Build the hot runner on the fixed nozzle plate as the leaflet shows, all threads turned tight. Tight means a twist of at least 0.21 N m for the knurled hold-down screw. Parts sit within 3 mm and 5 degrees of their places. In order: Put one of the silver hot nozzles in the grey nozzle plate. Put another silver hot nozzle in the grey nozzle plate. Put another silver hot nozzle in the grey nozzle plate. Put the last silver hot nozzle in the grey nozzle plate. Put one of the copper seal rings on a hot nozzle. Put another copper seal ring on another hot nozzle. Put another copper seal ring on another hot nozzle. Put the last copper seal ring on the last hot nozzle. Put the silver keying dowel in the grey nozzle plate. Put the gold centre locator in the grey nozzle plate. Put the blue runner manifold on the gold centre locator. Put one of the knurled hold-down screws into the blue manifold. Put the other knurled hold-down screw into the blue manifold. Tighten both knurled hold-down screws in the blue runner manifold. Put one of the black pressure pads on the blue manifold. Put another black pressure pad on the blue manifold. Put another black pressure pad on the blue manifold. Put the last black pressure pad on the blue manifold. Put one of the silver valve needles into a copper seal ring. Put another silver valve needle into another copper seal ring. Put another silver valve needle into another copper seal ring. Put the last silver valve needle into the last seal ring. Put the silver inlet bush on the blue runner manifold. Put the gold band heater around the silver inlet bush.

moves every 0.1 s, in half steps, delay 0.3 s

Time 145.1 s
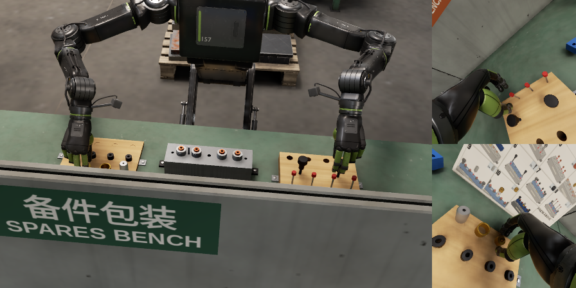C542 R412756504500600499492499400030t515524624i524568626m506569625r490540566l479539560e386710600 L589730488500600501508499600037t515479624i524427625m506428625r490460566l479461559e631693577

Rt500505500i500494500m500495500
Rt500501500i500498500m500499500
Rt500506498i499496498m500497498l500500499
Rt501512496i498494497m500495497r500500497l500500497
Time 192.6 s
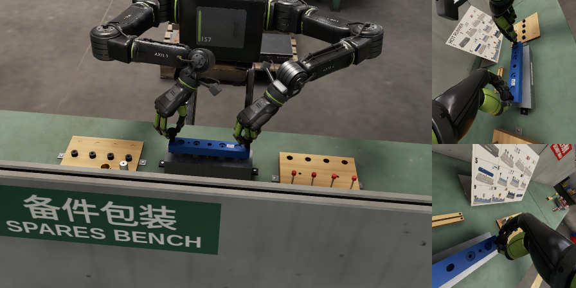C542 R475729514500600499412500453020t515530624i524565625m506564625r490542556l478541551e427685559 L530730510501600501593499535020t516471624i524436626m505436625r490457556l478458551e614678561

R500496500500566500500e550476496 L499498501503566500500
R501496501500540500500 L498496504501542499500e460514479
R501496501500516500500e514498498
Lt500486496i498510497m500506497
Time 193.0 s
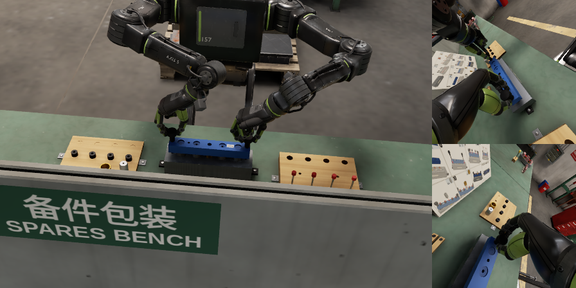C542 R475729514500600499401500514020t515530624i523565625m506564625r490543556l478541551e441672557 L530730510500600501596500473020t516471624i524435626m506435625r490457556l478458551e605687554

Rt502519494 L500498503i498509497
Rt502517495m500490496 L500498503500500500500t501488497i498508498m500505498
R501496501500496500500t501508498i500496499m500495498 L500498503500496500500t500495499i499503499m500502500
R501496501500490500500t500499500i500501500m500501500e505486503 L497498503500490500500t500501500i500499500m500500501
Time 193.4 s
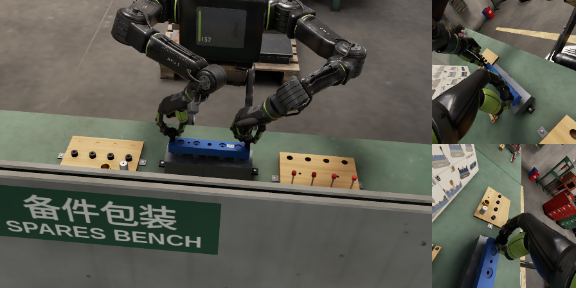C542 R475729514499600499403500526020t516530624i523565625m506564625r490543556l478541551e444670557 L530730510500600501592500461020t516471625i524436626m506435625r490457556l478458551e601688551

R501496501501474499500t500497500i500503500m500503500e501470510 L497498503500476500500t500503500i500497500m500498500
R501496501500456500500t500495500i499504500m500504500e495458515 L500498503500458500500t501504500i500495500m500495500
R500496503500436500500m500503500e480456520 L500498503501436499500t500504500i500494500m500494500r500501502l500501501
R498496504500420500500t500498500i500502500m500502500 L500498503499420499500i500497500m500497500r500502506l501502505
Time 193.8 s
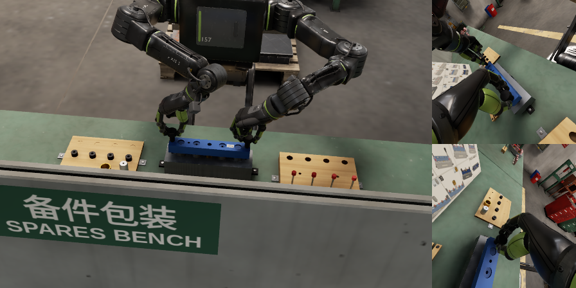C542 R475729514499600499402500521022t516529624i524567626m506565626r490543556l478541551e444669557 L529730510500600501594500467023t515473625i524435626m507435626r490457556l478458551e602688552

R498498504500414500500 L498496504499414499500t500501500r500501505l500502504
R497498503500416500500 L498496504500416500500r500502504l501502504
R497498503500418500500 L497496503500418503500r500501505l501501504
R499498501500420500500 L497498503500420500500r500501505l501501504
